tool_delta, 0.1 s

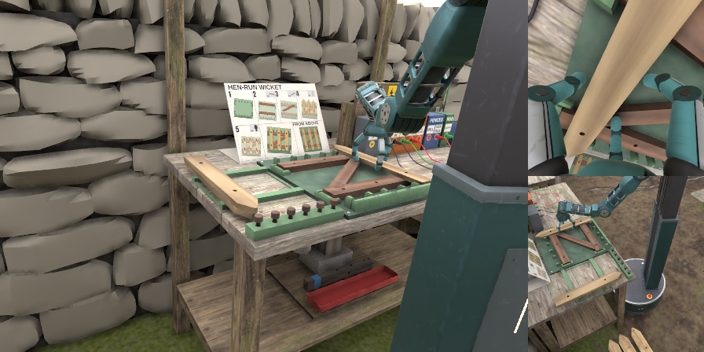R 403 351 1161, 1 100 1, -86 1 -51, 95, tips 0 -58 153, 46 27 152, -48 28 152. Base. Camera 388, 2 35 94, 100 -6 0

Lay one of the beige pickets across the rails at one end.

R500500500500500500503t500503500i502501500m495503500 B500500500
